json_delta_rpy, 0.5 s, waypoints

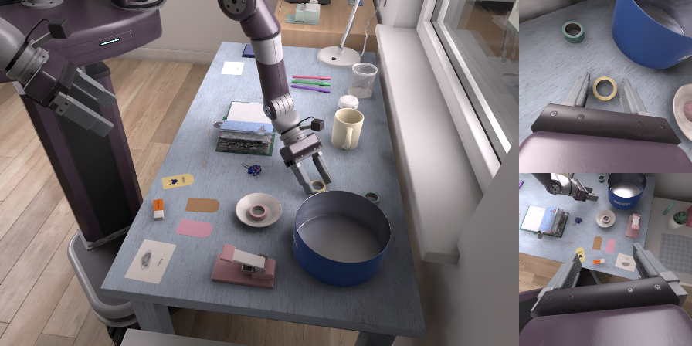R 374 -31 316, 33 60 -73, 91 -40 8, 94. L 529 387 22, 75 1 -66, 1 -100 -1, 54. Camera 1008 -173 706, -59 45 -67, 60 80 1

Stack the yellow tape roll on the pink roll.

{"right": {"position": {"x": 0.0, "y": 0.0, "z": -0.1}, "rotation": {"roll": 0.1, "pitch": 0.0, "yaw": 0.0}}, "left": {"position": {"x": 0.2, "y": -0.7, "z": -0.6}, "rotation": {"roll": -0.1, "pitch": 0.1, "yaw": 0.0}, "grip": 0.37}}
